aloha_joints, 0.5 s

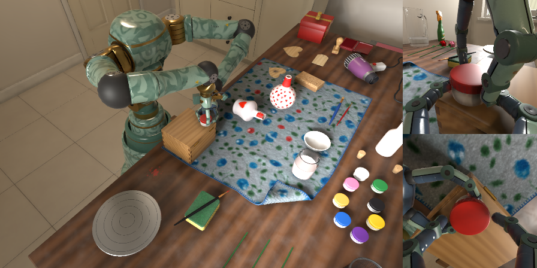R joints 124 29 -107 109 108 -79 115, 388 -47 869, 0 -2 -100, 76 -65 1, 43, tips 0 -28 97, 0 27 96. L joints 103 40 -126 128 -54 -37 -138, 388 -43 852, 47 -88 -7, -88 -47 0, 28, tips 0 21 95, 0 -18 96. Torso joints 227. Camera 751 -527 1463, -41 52 -75, 79 62 0
[1.805, 0.706, -2.191, 2.234, -0.945, -0.643, -2.400, 0.34, 0.000, 0.021, 0.095, 0.000, -0.018, 0.096, 2.156, 0.503, -1.876, 1.897, 1.878, -1.385, 2.013, 0.52, 0.000, -0.028, 0.097, 0.000, 0.027, 0.096, 0.227]

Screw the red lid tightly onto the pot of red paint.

[1.804, 0.706, -2.192, 2.233, -0.946, -0.644, -2.400, 0.16, 0.000, -0.007, 0.081, 0.000, 0.022, 0.066, 2.158, 0.504, -1.873, 1.896, 1.881, -1.386, 2.010, 0.27, 0.000, -0.023, 0.097, 0.000, 0.022, 0.097, 0.227]
